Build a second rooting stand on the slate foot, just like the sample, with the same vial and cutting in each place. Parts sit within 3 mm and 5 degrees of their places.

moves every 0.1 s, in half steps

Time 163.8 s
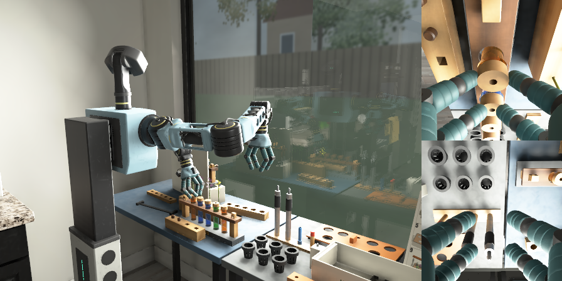C511 R544584562500600500429499570028t518477631i519522631m481522631r481478631e510545495 L478631618526593475571499571024t519522631i519481630m481488629r481512629e410554679

Lt500504500i500496500m500495500r500505500
Lt500504500i500496500m500495500r500505500
Lt500502500i500496500m500493501r500507501
Li500497500m500493501r500507501
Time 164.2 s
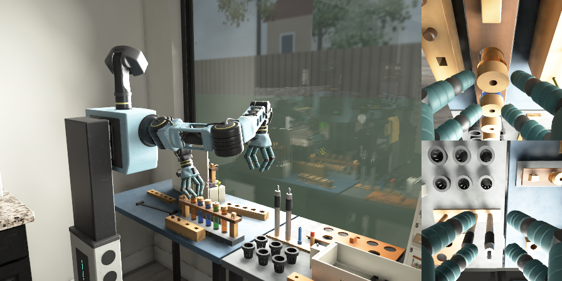C511 R544584562500600500429499570028t518477631i519522631m481522631r481478631e510545495 L478632618526593475571499571032t519525631i519477631m481482629r481518629e410554679

Lm500493501r500507501
L496492500m500494501r500505501
L496478500i500499500m500496501r500504501
L498466501497494502500t500498500i500502500m500501501r500499501
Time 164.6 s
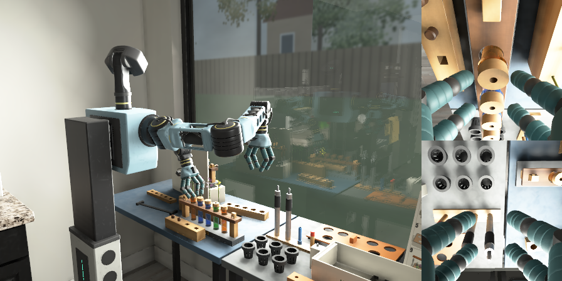C511 R544584562500600500429499570028t518477631i519522631m481522631r481478631e510545495 L478630618526593475571499571033t519525631i519475631m481476630r481524630e410554680

L498458501490486511500t500495499i500507499m500508499r500493499
L498452501483476518500t500499500i500501500m500501500r500499500
L498450501477470524500t500496499i500506499m500505499r500495499
L498448501474466526500t500499500i500501500m500501500r500499500
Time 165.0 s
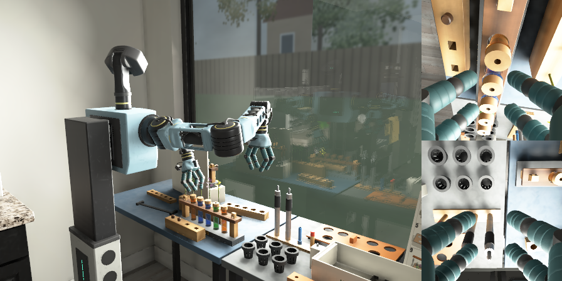C511 R544584562500600500429499570028t518477631i519522631m481522631r481478631e510545495 L478624618522593471563509577027t519522630i519479630m481479630r481521630e409552681

L498448501472464527500t500496499i500506499m500507499r500494499
L498448501472464527500t500501501i500498501m500497501r500502501
L498448501472464527500t500502501i500497501r500503501
L498448501472464527500
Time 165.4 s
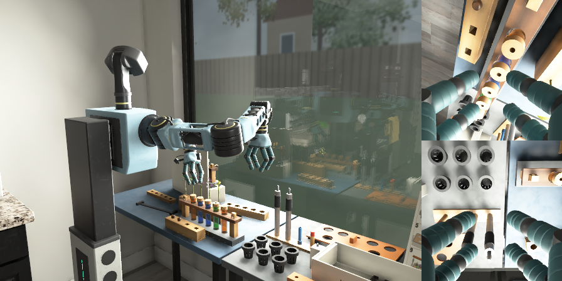C511 R544584562500600500429499570028t518477631i519522631m481522631r481478631e510545495 L478615618515591461543530585024t519521631i519480631m481480631r481520630e407551681

L497450499472464527500
L494454499472464527500
L491458496472464527500
L487462494472464527500
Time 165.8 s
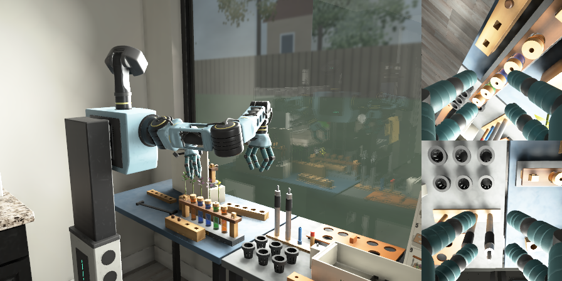C511 R544584562500600500429499570028t518477631i519522631m481522631r481478631e510545495 L478608618511586450520547586027t519522631i519478631m481478631r481521631e405551682

L483468492472464527500
L478474488472464527500
L474478486472464527500
L471484480472464527500
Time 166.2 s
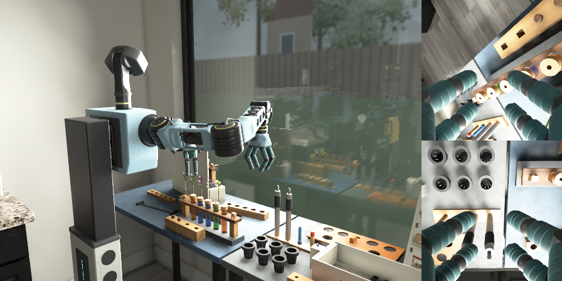C511 R544584562500600500429499570028t518477631i519522631m481522631r481478631e510545495 L475603615510578438492562578027t519522631i519478631m481478631r481521631e402552684

L467490478472464527500
L463496476472464527500
L461502475472464527500
L460506474472464527500
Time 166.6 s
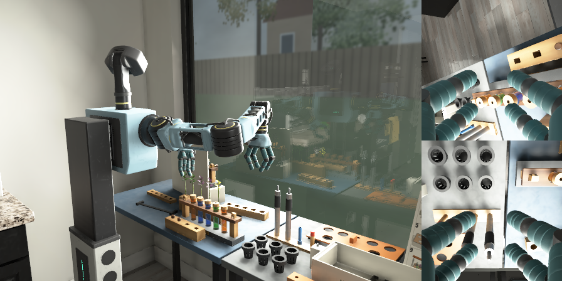C511 R544584562500600500429499570028t518477631i519522631m481522631r481478631e510545495 L470602611512570429468570563027t519522631i519478631m481478631r481521631e396554686

L460510474472464527500
L462514477472464527500
L466520479472464527500
L469524482472464527500
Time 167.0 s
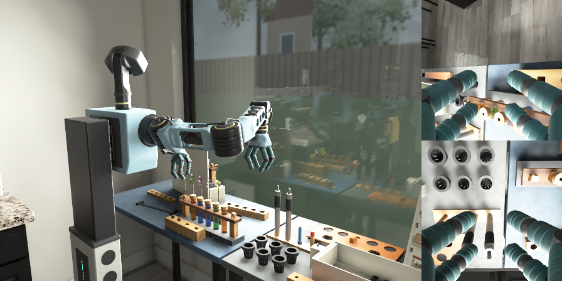C511 R544584562500600500429499570028t518477631i519522631m481522631r481478631e510545495 L464604608518561422446572544027t519522631i519478631m481478631r481521631e390558688

L473528484472464527500
L477534486472464527500
L482538490472464527500
L484542494472464527500
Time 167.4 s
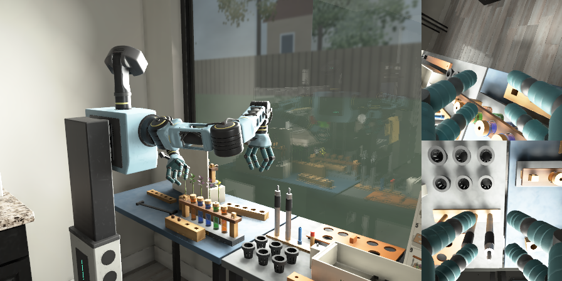C511 R544584562500600500429499570028t518477631i519522631m481522631r481478631e510545495 L461609605525551418429567520027t519522631i519478631m481478631r481521631e384562688

L488546496474464526500
L492548498474462526500
L494552499474462526500
L496552500474462526500
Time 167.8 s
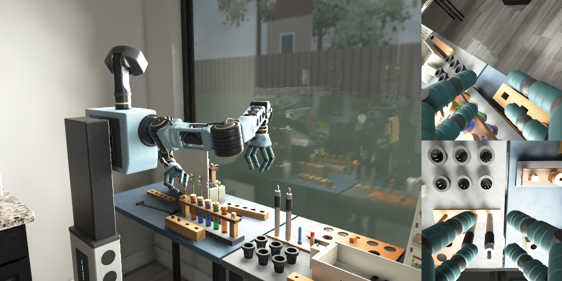C511 R544584562500600500429499570028t518477631i519522631m481522631r481478631e510545495 L461617605535544417418557495027t519522631i519478631m481478631r481521631e379568687

L496552500472464527500
L494552499472464527500
L496554500474464526500
L494554499474462526500
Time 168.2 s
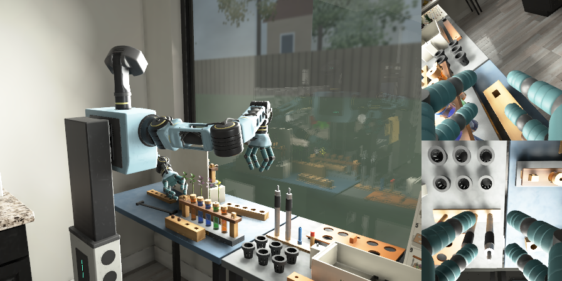C511 R544584562500600500429499570028t518477631i519522631m481522631r481478631e510545495 L461625605545537419414542471027t519522631i519478631m481478631r481521631e375575684

L494552499474462526500
L494552499474462526500
L494552499472464527500
L494554499472464527500
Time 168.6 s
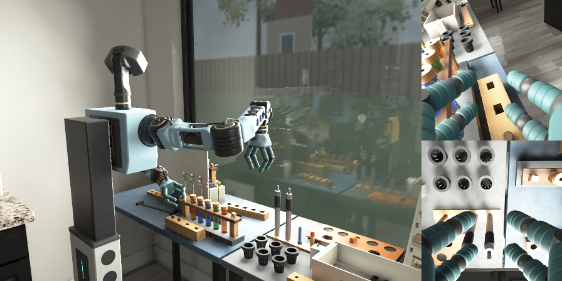C511 R544584562500600500429499570028t518477631i519522631m481522631r481478631e510545495 L461634605556533424417523449027t519522631i519478631m481478631r481521631e370582681

L496552500472464527500
L494550499476466525500
L494542499479470523500
L494532499485476517500
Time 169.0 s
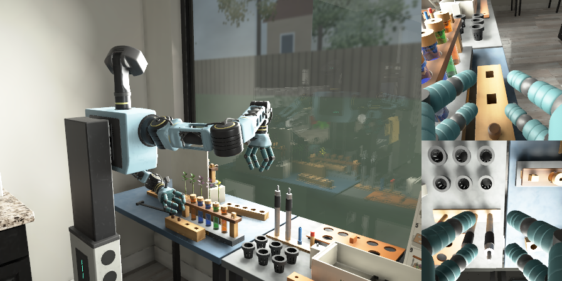C511 R544584562500600500429499570028t518477631i519522631m481522631r481478631e510545495 L461641605565531430426504433027t519522631i519478631m481478631r481521631e365588676

hold
hold
hold
hold
hold
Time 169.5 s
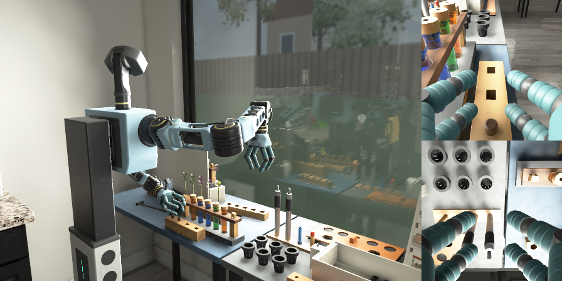C511 R544584562500600500429499570028t518477631i519522631m481522631r481478631e510545495 L460643605567531433429500429027t519522631i519478631m481478631r481521631e364590674

L498512501
L497526502500498500500
L497540502
L496544500
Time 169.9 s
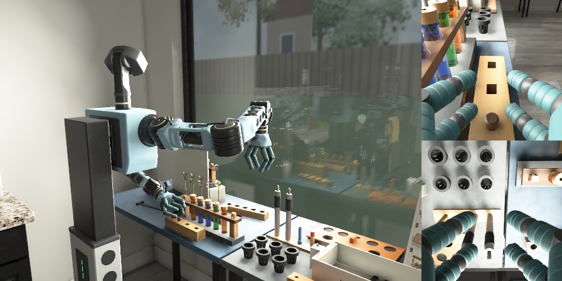C511 R544584562500600500429499570028t518477631i519522631m481522631r481478631e510545495 L460647605567531433430500429027t519522631i519478631m481478631r481521631e364592672

L497534499
hold
hold
Lt500494500i500505500m500506500r500495500
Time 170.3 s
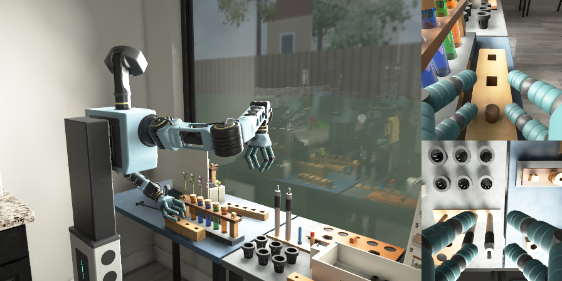C511 R544584562500600500429499570028t518477631i519522631m481522631r481478631e510545495 L460650605568531433430500429027t519522631i519478631m481478631r481521631e364594670

Lt500490500m500510500r500491500
Lt500495500m500505500r500496500
Lt500495500i500505500m500505500r500496500
Li500505500m500503500r500496500
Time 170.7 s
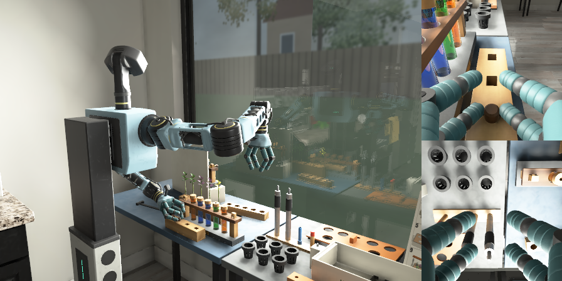C511 R544584562500600500429499570028t518477631i519522631m481522631r481478631e510545495 L460651605568531433430500429013t519514631i519484631m481485631r481515631e364594670

hold
Lt500498499i500503499m500505498r500496499
Lt500497498i500504498m500507497r500494497
Lt500500501i500501500m500503499r500497499
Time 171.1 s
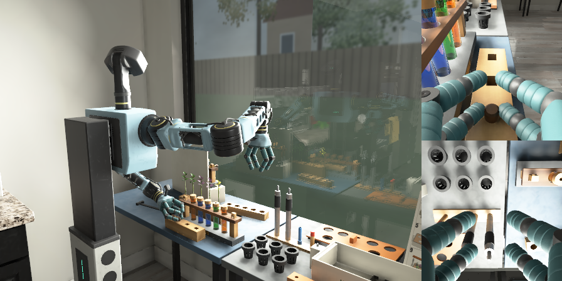C511 R544584562500600500429499570028t518477631i519522631m481522631r481478631e510545495 L460651605568531433430500429006t519510630i519489630m481486631r481514631e364594670

Lt500501501r500497500
Lm500503500r500496500
hold
Lm500504500r500495499
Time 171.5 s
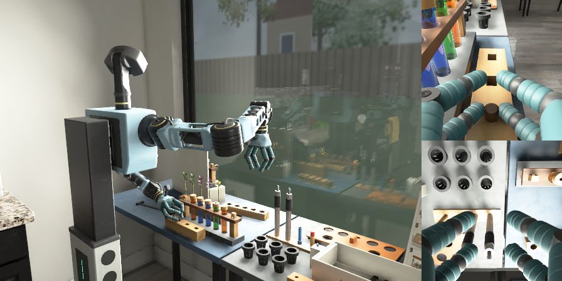C511 R544584562500600500429499570028t518477631i519522631m481522631r481478631e510545495 L460651605568531433430500429008t519512631i519488631m481485632r481514632e364594670

Lm500505499
hold
L497490499m500506498r500494498
L497470499
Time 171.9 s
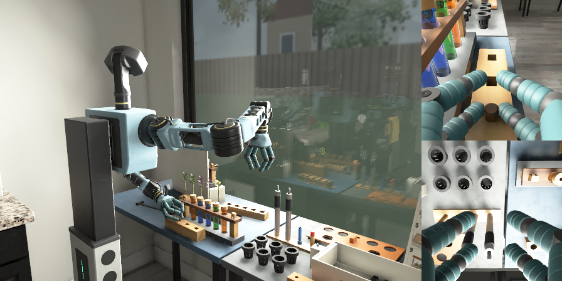C511 R544584562500600500429499570028t518477631i519522631m481522631r481478631e510545495 L460650605568531433430500429008t519512631i519488631m481486632r481514632e364594670

L498448501m500507498
L498430501r500493498
L499424498506502494500m500507497r500493497
L503424493516504485500m500507497
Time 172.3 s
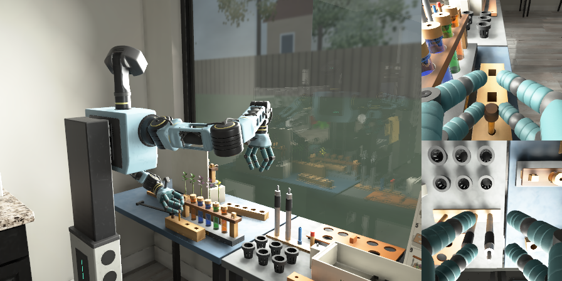C511 R544584562500600500429499570028t518477631i519522631m481522631r481478631e510545495 L460640605568532434430502429008t519512631i519488631m481486632r481514632e364589675

L509432485528506477500m500508497r500492497
L520444475534506471500m500508497r500492497
L530460462537506469500
L542476450539506468500m500509496r500491497e579496505
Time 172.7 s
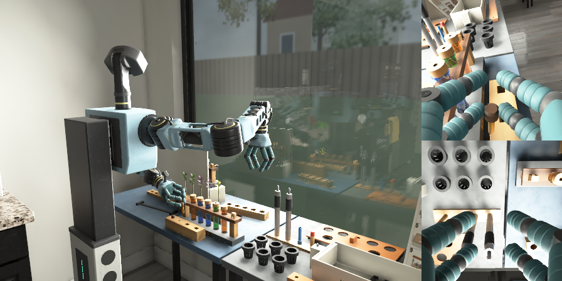C511 R544584562500600500429500570028t518477631i519522631m481522631r481478631e510545495 L464631601571533438430525434008t519512631i519488631m481486632r481514632e369583680

L550488440540508470500e594504495
L554494435542508469500r500491496e602508485
L555498434542508469500m500509496r500490496e605508476
L557500433542506469500e608506469
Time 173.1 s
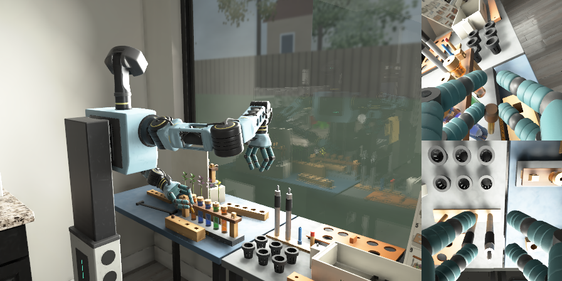C511 R544584562500600500429500570028t518477631i519522631m481522631r481478631e510545495 L473631591574534442433551445008t519512631i519488631m481486631r481514631e384584678

L557500433540506470500m500510496e606504461
L556502431540506470500r500490496e604502455
L557500433540506470500e600498448
L556500431542506469500m500511496r500489496e596498442
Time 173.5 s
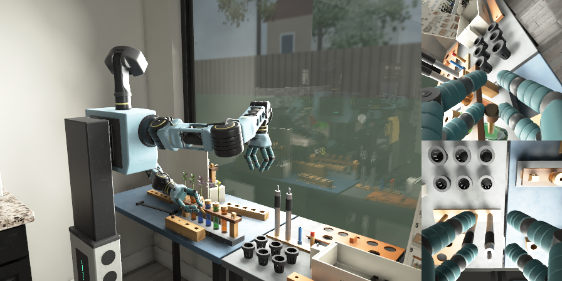C511 R544584562500600500429500570028t518477631i519522631m481522631r481478631e510545495 L482631582577534446441569459008t519512631i519488631m481486631r481513631e401585671

L557500433542506469500e590496436
L557500433542506469500e584496430
L557502433540506470500m500512496e579494426
L556502431540506470500r500488496e574494422
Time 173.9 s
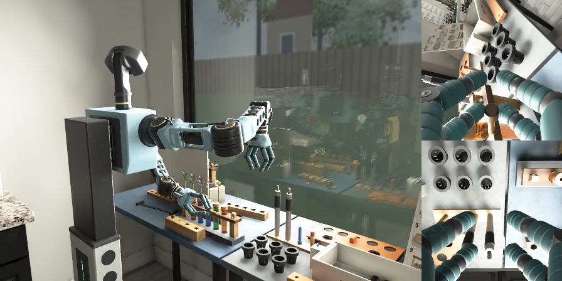C511 R544584562500600500429500570028t518477631i519522631m481522631r481478631e510545495 L493631570582531452455587481008t519512631i519488631m481487631r481514631e414585661

L555504434540506470500
L551510439540506470500r500488495
L542522450540506470500m500513495r500487495e526520425
L529540463540506470500e502536432
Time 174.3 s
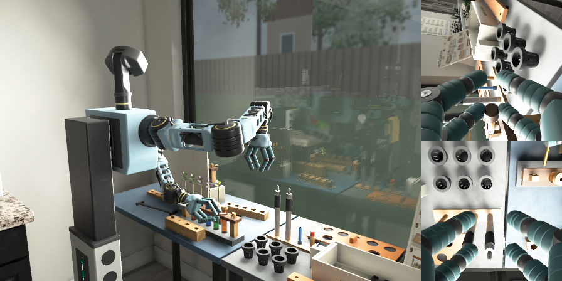C511 R545584562500600500429499570028t518477631i519522631m481522631r481478631e510545495 L502634560585527455471596503008t519512631i519488631m481487632r481513632e423586648

L522546482536506475500e486544448
L518542503526504481500r500487494e476542466
L515530512517504489500e478532481
L509520514m500514495r500486494e486520492
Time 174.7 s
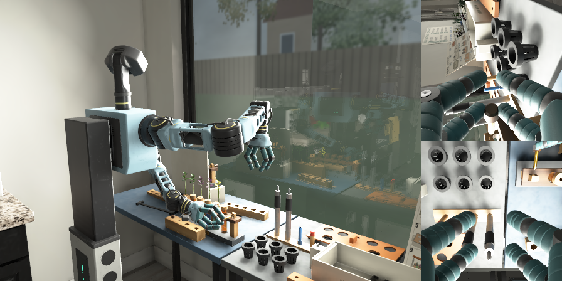C511 R544584562500600500429499570028t518477631i519522631m481522631r481478631e510545495 L505639559587525457481597516008t519512631i519488631m481487632r481513631e420592642

L503510508503500498500
Lm500514494
Lm500515494r500486494
hold
Lr500485494
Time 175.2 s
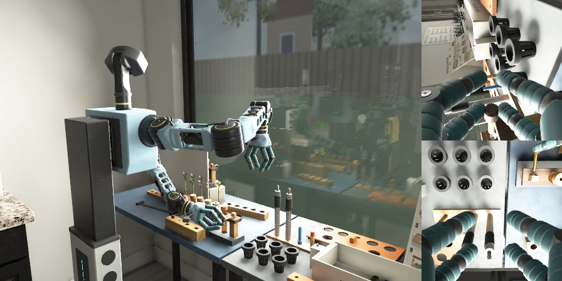C511 R544584562500600500429499570028t518477631i519522631m481522631r481478631e510545495 L506640560587525457481597518008t519512631i519488631m481487632r481513631e419593641

hold
L496498500m500515493
Lm500516493
hold
Lr500484493
hold
Lm500516493
Lr500483493
hold
L498500504500502500500m500517493
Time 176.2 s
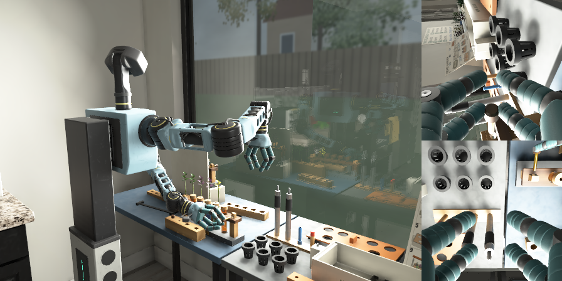C511 R544584562500600500429499570028t518477631i519522631m481522631r481478631e510545495 L505640560587525457481597518008t519512631i519488631m481487631r481513631e419593641

L501502509500504500500
L510502515
L515500519m500517492r500482492
L512500516
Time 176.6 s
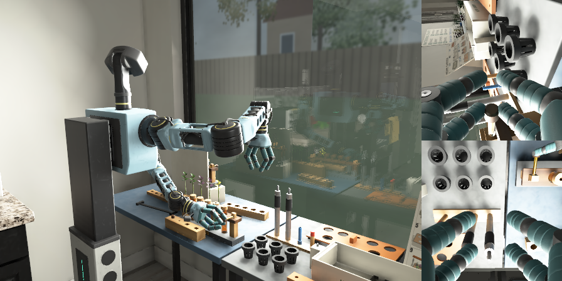C511 R544584562500600500429499570028t518477631i519522631m481522631r481478631e510545495 L507641563586525456482597518008t519512631i519488631m481487631r481513631e419593642

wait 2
Lm500518492
Lr500481492
hold
L504498507
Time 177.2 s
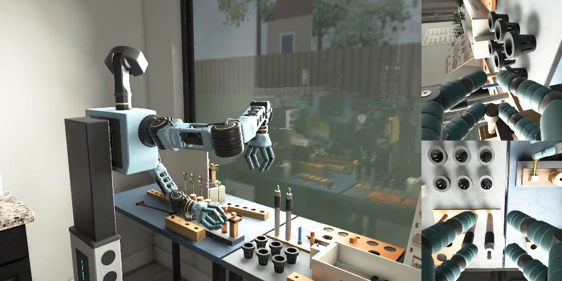C511 R544584562500600500429499570028t518477631i519522631m481522631r481478631e510545495 L508641563586525456482597518008t519512631i519488631m481487631r481513631e419593643

L515498516
L519498523m500518491r500480491
L517500520
L511502514m500519491
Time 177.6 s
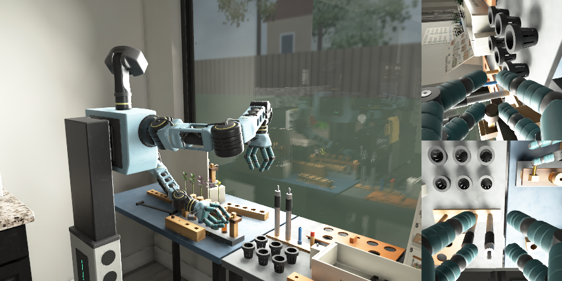C511 R544584562500600500429499570028t518477631i519522631m481522631r481478631e510545495 L511641566586525456482597518008t519512631i519488631m481487631r481513631e419593643

L504502507e505496497
hold
hold
Lr500479491
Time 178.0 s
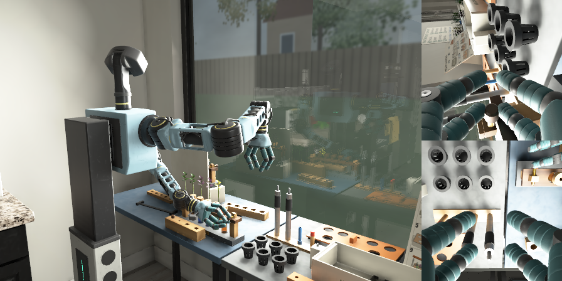C511 R544584562500600500429499570028t518477631i519522631m481522631r481478631e510545495 L511641567586525456482597518008t519512631i519488631m481487631r481513631e420592643

hold
Lm500520491r500479490
hold
L498498501t500506500i500494500m500514492r500485491
Lt500511500i500489500m500508493r500492493
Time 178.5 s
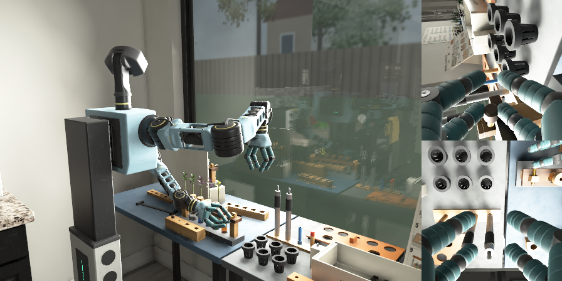C511 R544584562500600500429499570028t518477631i519522631m481522631r481478631e510545495 L511641567586525456482597518013t519515631i519485631m481486631r481513631e420592643

Lm500506493r500494493
Lm500505495r500495495
Lm500504497r500497497
Lm500502498r500499498
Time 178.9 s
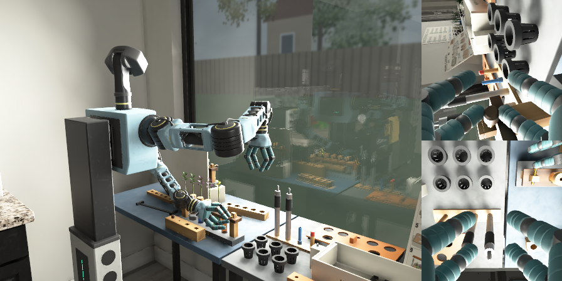C511 R544584562500600500429499570028t518477631i519522631m481522631r481478631e510545495 L512641567586525456482597518029t519523631i519477631m481486628r481514628e420592643

Lm500500499r500500499
Lm500499500r500501500
Lm500498502r500503502
Lm500496502r500504502
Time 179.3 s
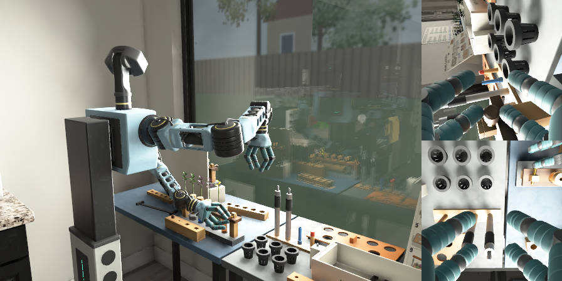C511 R544584562500600500429499570028t518477631i519522631m481522631r481478631e510545495 L512641567586525456482597518029t519523631i519477631m481484628r481516628e420592643

Lm500494503r500506503
Lm500494502r500506502
hold
Lm500497501
hold
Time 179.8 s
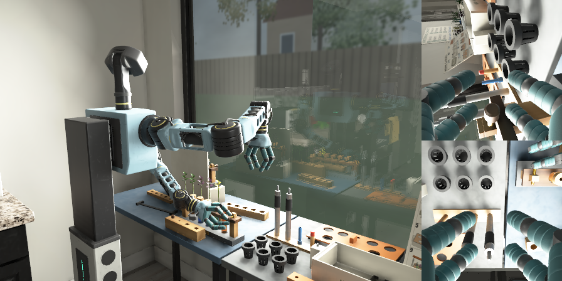C511 R544584562500600500429499570028t518477631i519522631m481522631r481478631e510545495 L512641567586525456482597518029t519523631i519477631m481478631r481522631e420592643

L487498491
L473498477
L462494474497500502500t500499500i500501500m500501500r500500501
L461488487485496507500
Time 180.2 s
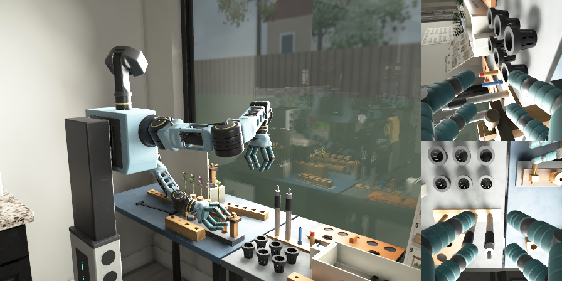C511 R544584562500600500429499570028t518477631i519522631m481522631r481478631e510545495 L509641565586525456481597518029t519523631i519477631m481477631r481523631e419593643

L460484511475492513500r500499500e478504533
L452488533465490520500e464506549
L443494548460488523500e452510559
L437498557458486524500e439514560
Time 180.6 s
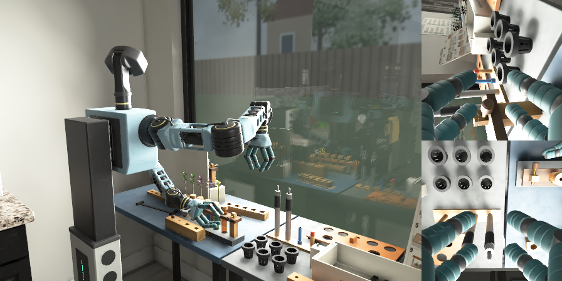C511 R544584562500600500429499570028t518477631i519522631m481522631r481478631e510545495 L502640568586526456472596501028t519522631i519478631m481478631r481522631e414594650

L435500558457486525500e430516558
L433500559456486523500e424514555
L433500559456486523500
L433500559456486523500
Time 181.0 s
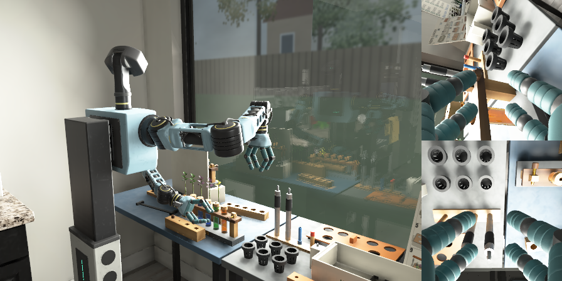C511 R544584562500600500429499570028t518477631i519522631m481522631r481478631e510545495 L491640577586528456460588477028t519522631i519478631m481478631r481522631e403596659

L435500558456486523500
L433502559457488525500e410504541
L433502559457486525500e409500536
L433502559457486525500e406496531
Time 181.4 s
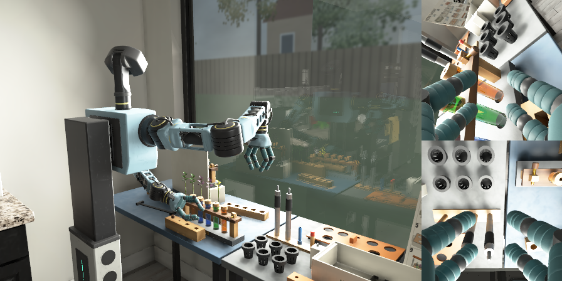C511 R544584562500600500429499570028t518477631i519522631m481522631r481478631e510545495 L481640587585529456451574454028t519522631i519478631m481478631r481522631e389597666

L435502558456486523500e402496524
L435500558456486523500e395496517
L433502559456486523500e383500503
L433502559455486526500e375502489
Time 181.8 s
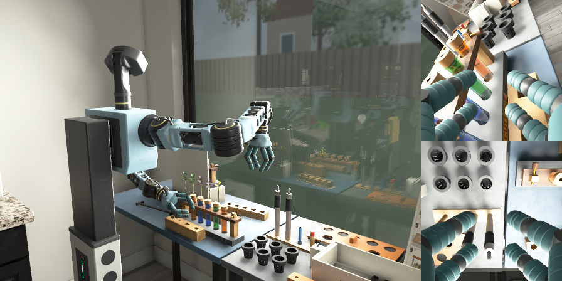C511 R544584562500600500429499570028t518477631i519522631m481522631r481478631e510545495 L471640596584530455446553434028t519522631i519478631m481478631r481522631e373596669

L433502559457486525500e373500479
L433502559457486525500e379494473
L433502559456486523500
L433502559456486523500
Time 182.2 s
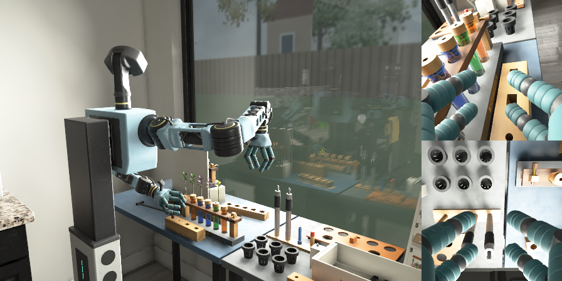C511 R544584562500600500429499570028t518477631i519522631m481522631r481478631e510545495 L462641604583531454446530422028t519522631i519478631m481478631r481522631e354595666

L441506552459488521500
L455512541465488520500
L469514526474492514500
L482512513484494508500
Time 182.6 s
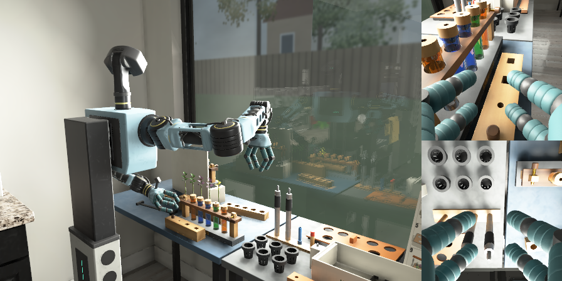C511 R544584562500600500429499570028t518477631i519522631m481522631r481478631e510545495 L453642612583531453449504414028t519522631i519478631m481478631r481522631e343592664

L492506505
hold
hold
hold
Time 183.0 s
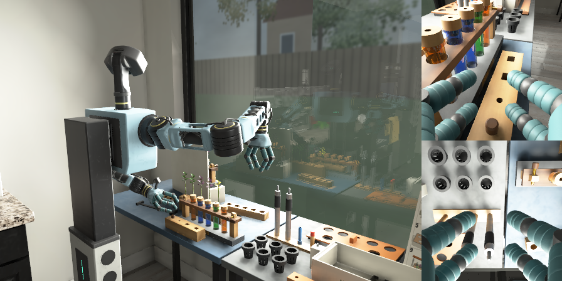C511 R544584562500600500429499570028t518477631i519522631m481522631r481478631e510545495 L452643613583531453451500413028t519522631i519478631m481478631r481522631e342592663

hold
L499512498
L499524498
L499540498
L499546498
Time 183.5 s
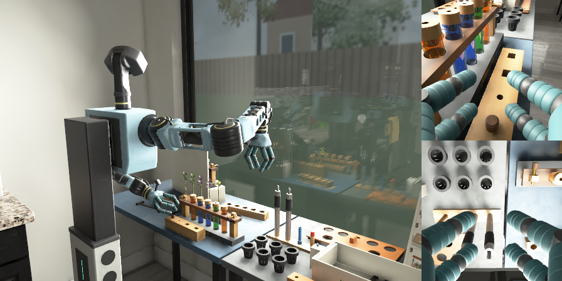C511 R544584562500600500429499570028t518477631i519522631m481522631r481478631e510545495 L452646613583531453450500413028t519522631i519478631m481478631r481522631e342594661

L497536499
hold
hold
L497502499t500495500i500505500m500506500r500495500
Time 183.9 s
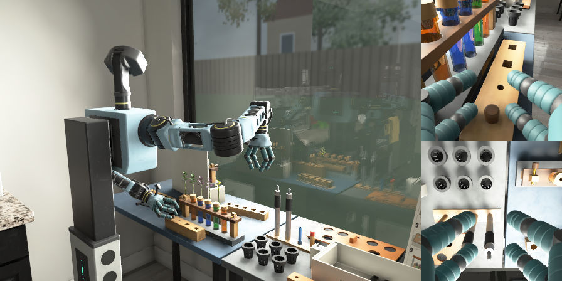C511 R544584562500600500429499570028t518477631i519522631m481522631r481478631e510545495 L452650613583531453450500413028t519522631i519478631m481478631r481522631e343596658

Li500510500m500510500r500490500
Lt500495500i500506500m500505500r500496500
Lt500495500i500504500m500505500r500496500
Lt500499500m500502500
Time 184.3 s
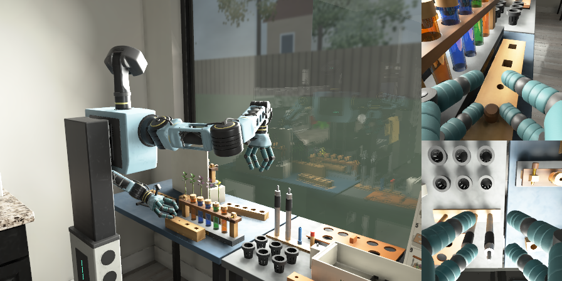C511 R544584562500600500429499570028t518477631i519522631m481522631r481478631e510545495 L452651613583531453451500413015t519517631i519485631m481485631r481516631e343596658

Lt500497498i500505498m500506498r500493498
Li500505498
Lt500496498i500506498m500508497r500492497
Lt500497500m500507498r500493498
